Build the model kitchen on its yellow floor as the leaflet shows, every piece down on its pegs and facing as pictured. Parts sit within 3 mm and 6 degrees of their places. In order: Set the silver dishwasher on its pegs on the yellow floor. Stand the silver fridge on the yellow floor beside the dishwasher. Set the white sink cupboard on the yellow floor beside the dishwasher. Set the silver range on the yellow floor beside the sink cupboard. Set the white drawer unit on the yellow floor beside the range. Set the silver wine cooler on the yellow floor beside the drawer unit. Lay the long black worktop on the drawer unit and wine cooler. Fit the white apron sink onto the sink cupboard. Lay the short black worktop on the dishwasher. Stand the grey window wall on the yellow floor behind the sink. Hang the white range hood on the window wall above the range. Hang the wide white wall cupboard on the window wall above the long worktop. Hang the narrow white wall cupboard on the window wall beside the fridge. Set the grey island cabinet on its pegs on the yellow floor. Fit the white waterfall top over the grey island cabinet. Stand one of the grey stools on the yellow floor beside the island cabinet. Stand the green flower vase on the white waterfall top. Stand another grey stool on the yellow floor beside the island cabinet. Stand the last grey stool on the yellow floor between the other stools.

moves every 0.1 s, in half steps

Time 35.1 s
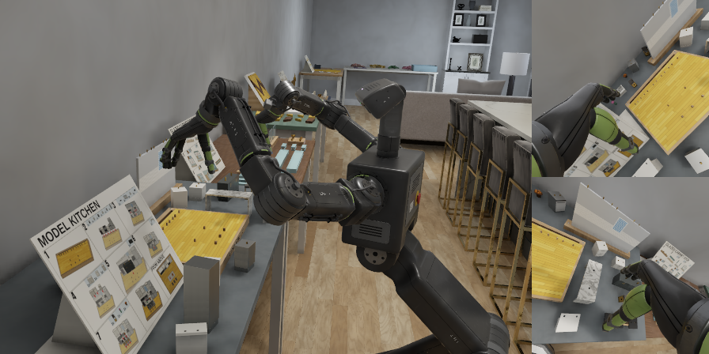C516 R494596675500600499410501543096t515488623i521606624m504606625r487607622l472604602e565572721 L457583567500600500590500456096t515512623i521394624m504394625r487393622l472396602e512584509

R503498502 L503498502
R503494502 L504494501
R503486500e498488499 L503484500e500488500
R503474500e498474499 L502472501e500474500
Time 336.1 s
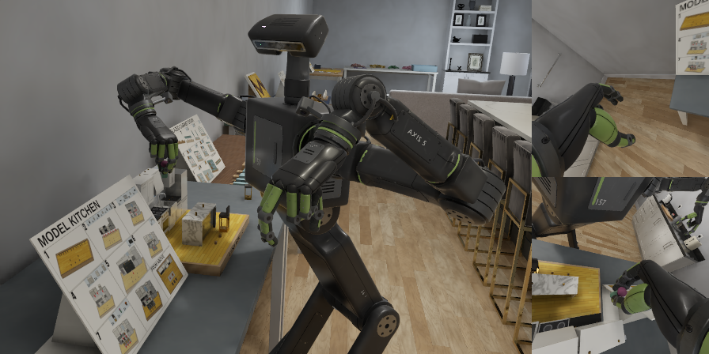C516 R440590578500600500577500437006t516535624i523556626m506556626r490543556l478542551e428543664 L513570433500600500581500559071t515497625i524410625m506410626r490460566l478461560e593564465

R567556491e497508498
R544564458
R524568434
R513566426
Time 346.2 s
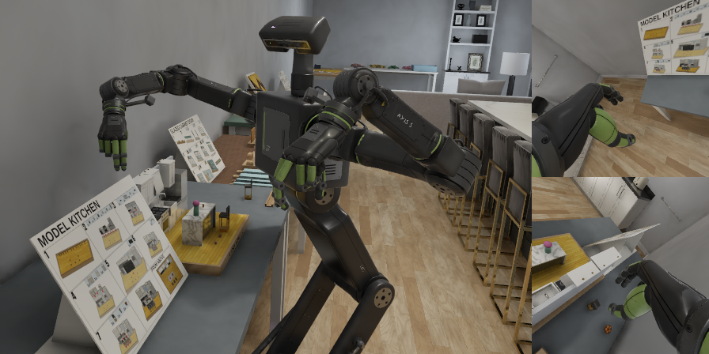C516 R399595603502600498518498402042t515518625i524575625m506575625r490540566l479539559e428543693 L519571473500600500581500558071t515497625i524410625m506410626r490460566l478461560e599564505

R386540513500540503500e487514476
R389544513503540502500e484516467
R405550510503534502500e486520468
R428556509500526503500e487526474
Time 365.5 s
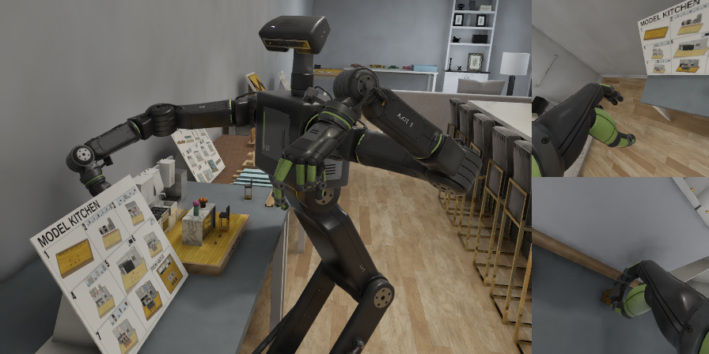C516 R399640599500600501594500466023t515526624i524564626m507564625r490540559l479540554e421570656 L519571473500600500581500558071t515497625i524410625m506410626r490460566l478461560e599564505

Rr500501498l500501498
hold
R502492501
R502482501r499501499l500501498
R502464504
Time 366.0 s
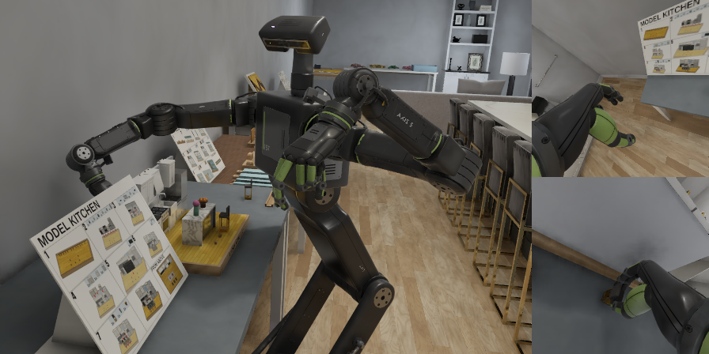C516 R399639598500600501594500466023t515526624i524564626m507564625r490541558l479541552e421570657 L519571473500600500581500558071t515497625i524410625m506410626r490460566l478461560e599564505

R502446504e498466510
R502426504r500501499e496458509
R502412501e500454510
R500404503e501450508
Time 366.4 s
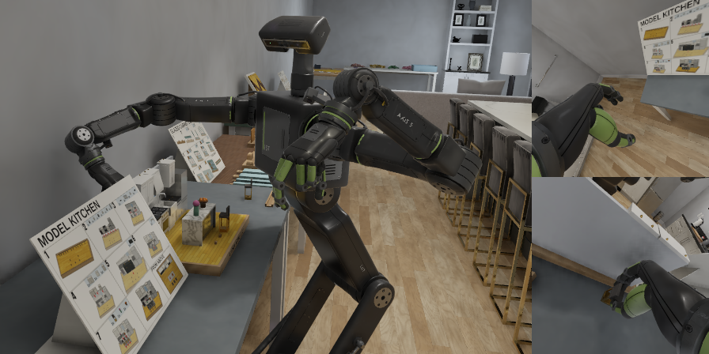C516 R399624599500600501594500466023t515526624i524564626m507564625r490542556l478542551e420561659 L519570473500600500581500558071t515497625i524410625m506410626r490460566l478461560e599564505

R500402503
R502402504
R503402502
R502402504e506454492
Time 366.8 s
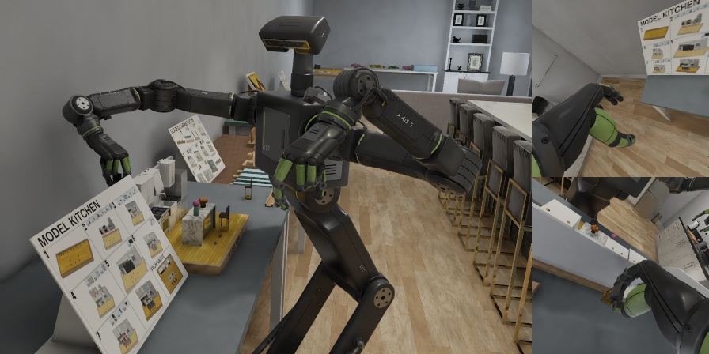C516 R399602599500600501594500466023t515526624i524564626m507564625r490542556l478542551e421551661 L519571473500600500581500558071t515497625i524410625m506410626r490460566l478461560e599564505

R500402503e509452487
R500404503e510456485
R503404502e511460481
R506406499e513464478
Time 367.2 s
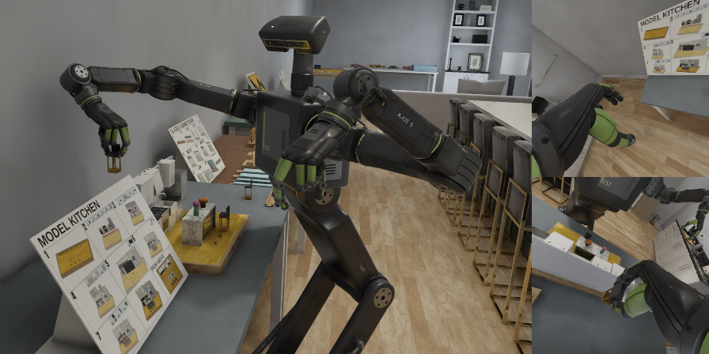C516 R399584599500600501594500466023t515526624i524564626m507564625r490542556l478542551e423541658 L519570473500600500581500558071t515497625i524410625m506410626r490460566l478461560e599564505

R508414491498502499500e515462471
R518432474500510500500e514468473
R532448454500516500500e512474476
R548470431500522500500e509482480
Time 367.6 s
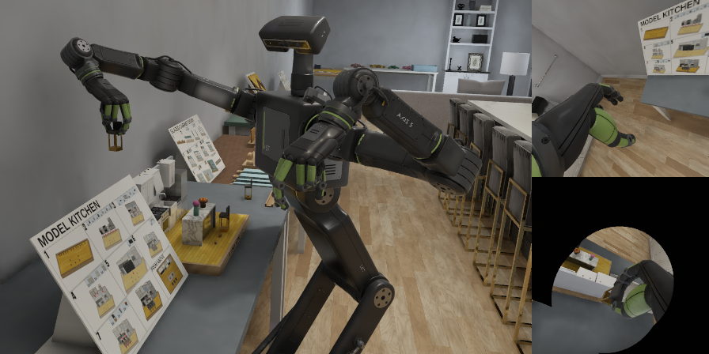C516 R403566592500600500592500460023t515526624i524564626m507564625r490542556l478542551e426534653 L519570473500600500581500558071t515497625i524410625m506410626r490460566l478461560e599564505

R559486415498526499500e509488480
R564496405498530499500e506500475
R566496402499530502500e505508469
R567498400497530500500e506506463
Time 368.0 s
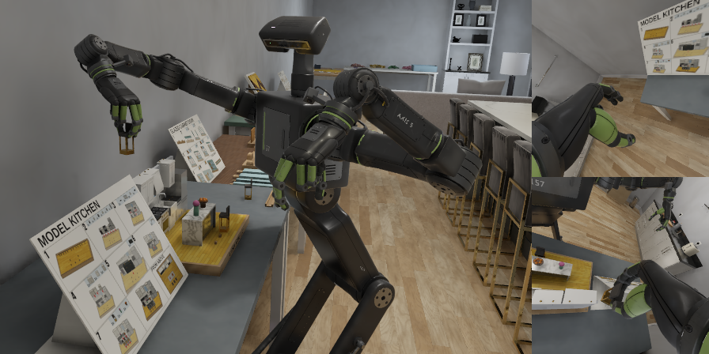C516 R417564572500600501581501442023t515526624i524564626m507564625r490542556l478542551e428533647 L519571473500600500581500558071t515497625i524410625m506410626r490460566l478461560e599564505

R566498402497532500500
R567498400498532499500
R567498400498532499500e527484443
R568498399497532500500e535480439
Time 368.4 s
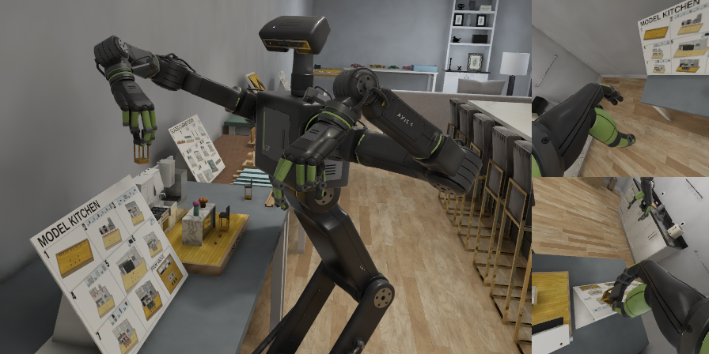C516 R431564549501600501565500424023t515526624i524564626m507564625r490542556l478542551e432531636 L519571473500600500581500558071t515497625i524410625m506410626r490460566l478461560e599564505

R566500402497530500500e540484435
R559510412497528500500e535500436
R548522428497524500500e522518444
R534544448497518500500e507536461
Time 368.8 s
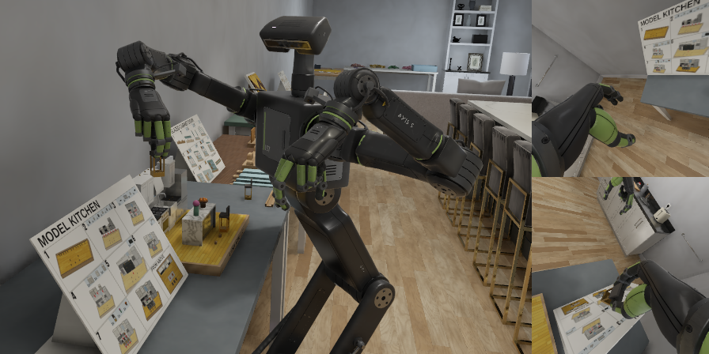C516 R445567529500600500548500412023t515526624i524564626m507564625r490542556l478542551e439531623 L519571473500600500581500558071t515497625i524410625m506410626r490460566l478461560e599564505

R518562471497510500500
R508580489
R503588500499502502500e480554501
R502594504t501515496m499494498r500501500e480560498
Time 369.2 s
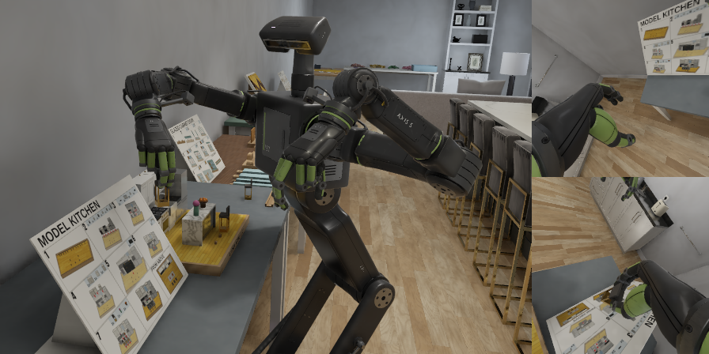C516 R447581525500600500544500410023t515526624i524564626m507564625r490542556l478542551e436541621 L519571473500600500581500558071t515497625i524410625m506410626r490460566l478461560e599564505

R502590504e485560494
R500584503e490558498
R500570503
R500548503
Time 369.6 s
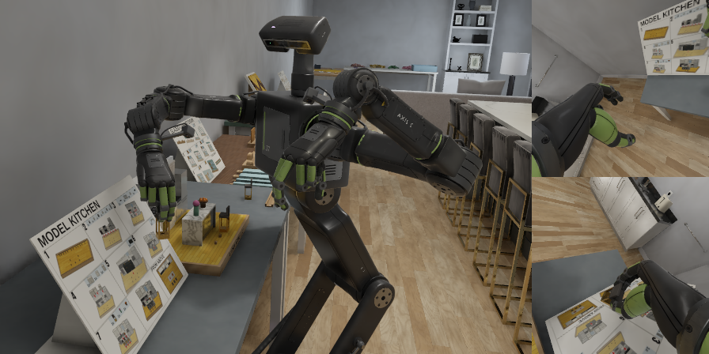C516 R447603525500600500543500410023t515526624i524564626m506565625r490543556l478542551e433553622 L519571473500600500581500558071t515497625i524410625m506410626r490460566l478461560e599564505

R502528504
R502512504
hold
hold
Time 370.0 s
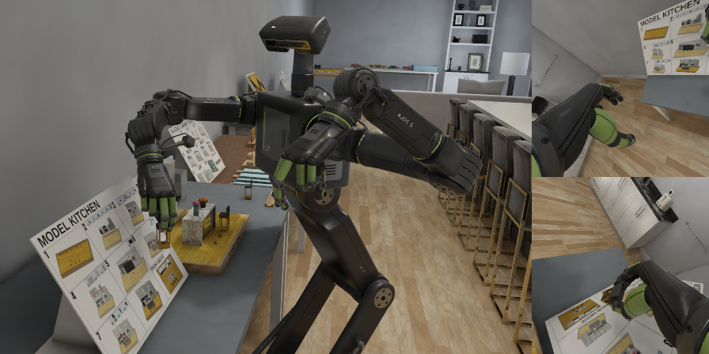C516 R447607525500600500543500410023t515526624i524564626m506565625r490543556l478542551e433555622 L519571473500600500581500558071t515497625i524410625m506410626r490460566l478461560e599564505

hold
B498500497
B492501488
B482503475
B473505462
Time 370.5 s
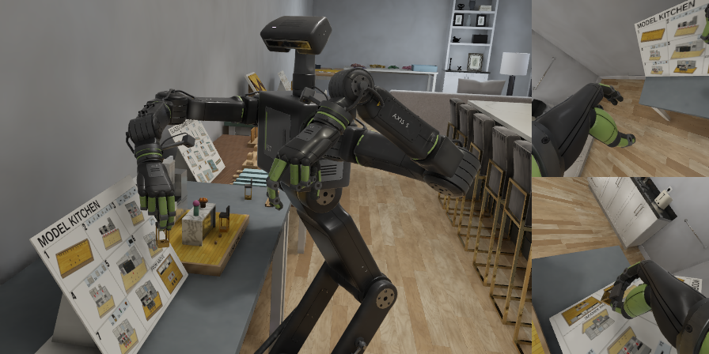C516 R446607529500600500540500408023t515526624i524564626m506565625r490543556l478542551e436555627 L516571474501600501583499555071t515497625i524410625m506410626r490460566l478461560e598564504

B465507450
B459509441
B454510434
B451511428
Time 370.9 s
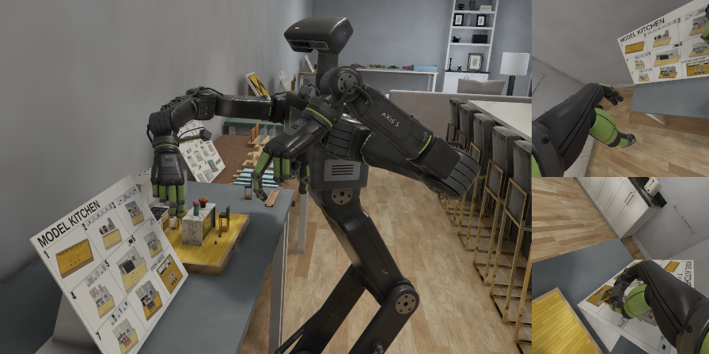C516 R450607549499600500523500403023t515526624i524564626m506565625r490543556l478542551e457555647 L510570483500600500592500540071t515497625i524410625m506410626r490460566l478461560e595564498

B450511427
B450512427
B452511430
B455510435
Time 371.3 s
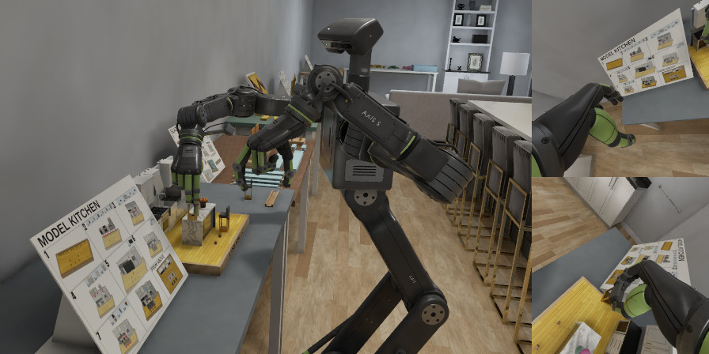C516 R459607573499600500501500400023t515526624i524564626m506565625r490543556l478542551e487555667 L502570496500600500598500519071t515497625i524410625m506410626r490460566l478461560e588564491

B460509441
B467507451
B475505463
B483503475
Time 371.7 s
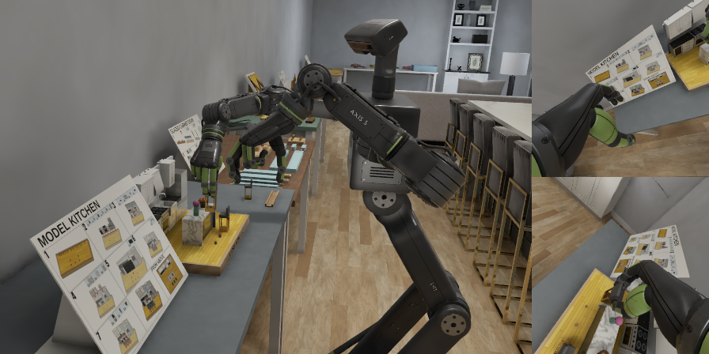C516 R468607587499600500487500401023t515526624i524564626m506565625r490543556l478542551e510555677 L500570504500600500600500504071t515497625i524410625m506410626r490460566l478461560e583564487

B491501487
hold
hold
hold
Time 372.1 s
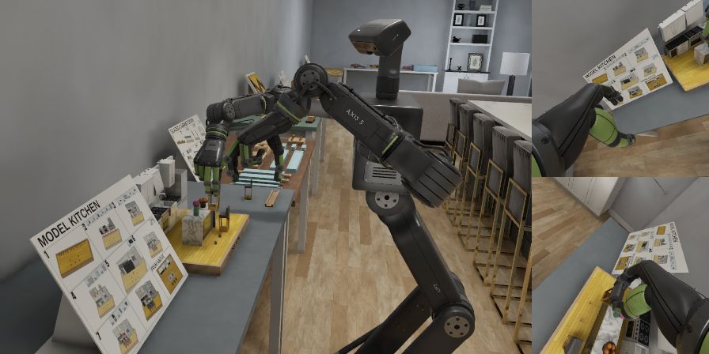C516 R469607591499600500483500401023t515526624i524564626m506565625r490543556l478542551e514555678 L498571507500600500600500501071t515497625i524410625m506410626r490460566l478461560e582564487

hold
hold
hold
hold
